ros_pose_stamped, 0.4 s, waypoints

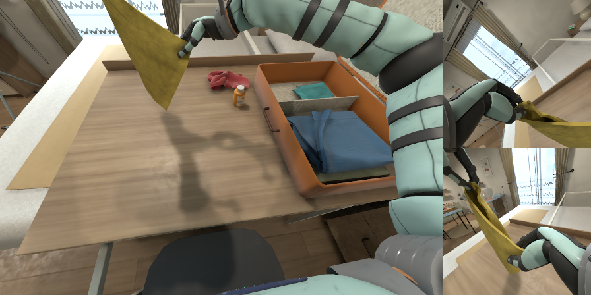R 577 25 250, -27 76 -59, 96 25 -11, 1, tips 13 34 104, 18 47 105, 3 48 105. L 619 150 379, 27 6 -96, -94 -20 -27, 2, tips 13 -34 103, 18 -49 105, 4 -48 104. Base. Head -9 46. Camera 171 -12 429, 54 -10 -84, -15 -99 3
right_pose: {position: {x: 0.5773, y: 0.0246, z: 0.2499}, orientation: {x: -0.564, y: -0.689, z: -0.237, w: 0.389}}
right_gripper: {position: 0.0013}
right_thumb: {thumb_x: 0.0132, thumb_y: 0.0336, thumb_z: 0.1038}
right_index: {index_x: 0.0177, index_y: 0.0469, index_z: 0.1054}
right_middle: {middle_x: 0.0032, middle_y: 0.0482, middle_z: 0.1049}
left_pose: {position: {x: 0.6186, y: 0.1498, z: 0.3789}, orientation: {x: -0.769, y: 0.624, z: -0.088, w: 0.107}}
left_gripper: {position: 0.0019}
left_thumb: {thumb_x: 0.0132, thumb_y: -0.0342, thumb_z: 0.1035}
left_index: {index_x: 0.0181, index_y: -0.0493, index_z: 0.1047}
left_middle: {middle_x: 0.0036, middle_y: -0.0480, middle_z: 0.1044}
base: {forward: 0.0000, left: 0.0000, turn_left: 0.000}
head: {pan: -0.149, tilt: 0.798}

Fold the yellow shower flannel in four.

right_pose: {position: {x: 0.5680, y: 0.0035, z: 0.2643}, orientation: {x: -0.593, y: -0.727, z: -0.204, w: 0.280}}
right_gripper: {position: 0.0000}
right_thumb: {thumb_x: 0.0139, thumb_y: 0.0475, thumb_z: 0.0986}
right_index: {index_x: 0.0169, index_y: 0.0361, index_z: 0.1011}
right_middle: {middle_x: 0.0035, middle_y: 0.0434, middle_z: 0.1028}
left_pose: {position: {x: 0.5998, y: 0.1549, z: 0.3603}, orientation: {x: -0.830, y: 0.546, z: -0.066, w: 0.095}}
left_gripper: {position: 0.0000}
left_thumb: {thumb_x: 0.0149, thumb_y: -0.0471, thumb_z: 0.0984}
left_index: {index_x: 0.0173, index_y: -0.0397, index_z: 0.1009}
left_middle: {middle_x: 0.0039, middle_y: -0.0443, middle_z: 0.1035}
base: {forward: -0.0001, left: 0.0000, turn_left: 0.000}
